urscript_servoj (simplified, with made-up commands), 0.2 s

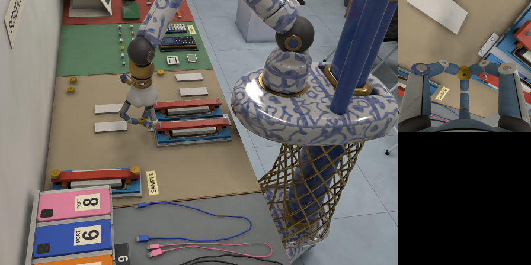R joints 25 47 42 106 -46 44 -141, 516 48 64, 1 0 -100, -100 -4 -1, 21, tips 0 -19 132, 16 9 132, -15 9 131. Torso joints 580. Base. Camera 584 1027 892, -19 -73 -66, -98 19 7
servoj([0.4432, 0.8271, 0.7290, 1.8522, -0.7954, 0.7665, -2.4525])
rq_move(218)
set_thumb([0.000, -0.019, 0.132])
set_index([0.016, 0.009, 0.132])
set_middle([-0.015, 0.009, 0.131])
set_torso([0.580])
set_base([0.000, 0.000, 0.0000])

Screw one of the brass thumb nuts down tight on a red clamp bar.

servoj([0.5002, 0.7365, 0.7638, 2.0122, -0.7964, 0.7138, -2.4682])
rq_move(245)
set_thumb([0.000, -0.014, 0.129])
set_index([0.009, 0.004, 0.127])
set_middle([-0.009, 0.005, 0.127])
set_base([0.000, 0.000, -0.0001])
